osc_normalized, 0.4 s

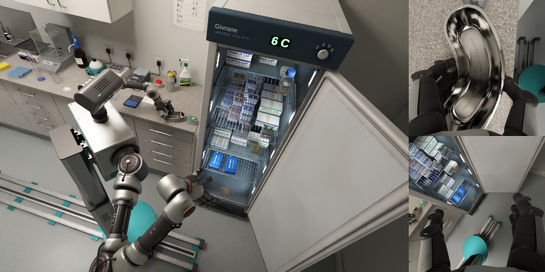R 278 -501 421, 74 1 -68, -23 -94 -26, 126, tips 0 -75 145, 23 74 147, 0 74 147, -23 74 147. L 580 325 32, 37 -32 -87, -79 -61 -11, 67, tips 0 48 145, 23 -45 147, 0 -37 147, -23 -39 146. Base. Camera -76 -822 1242, 46 49 -74, 79 -60 9

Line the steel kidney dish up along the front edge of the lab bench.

[0.416, 0.205, -0.027, -0.096, 0.117, 0.131, -0.66, 0.000, 0.086, 0.002, 0.000, -0.089, 0.002, 0.000, -0.089, 0.002, 0.000, -0.089, 0.002, 0.000, 0.002, 0.007, 0.000, 0.000, 0.000, -0.10, 0.000, 0.147, 0.011, 0.000, -0.103, 0.006, 0.000, -0.097, 0.017, 0.000, -0.081, 0.005, 0.000, 0.000, 0.000]
